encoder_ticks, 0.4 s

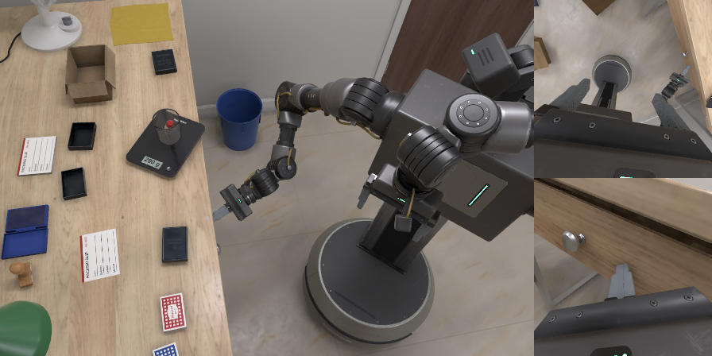R joints -30 44 -17 109 46 -14 8, 405 -519 39, 93 -34 -18, -21 -85 49, 0. L joints 160 -10 -117 87 -42 69 -158, 379 -69 524, 0 0 -100, 0 -100 0, 110. Torso joints 694. Camera 861 -81 1276, -47 -26 -84, -56 83 5
1703,2551,1851,3293,2576,1886,2135,0,3863,1933,714,3039,1568,2838,251,110,694

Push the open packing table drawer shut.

1756,2579,1867,3223,2522,1880,2200,0,3861,1928,710,3032,1569,2842,248,110,694
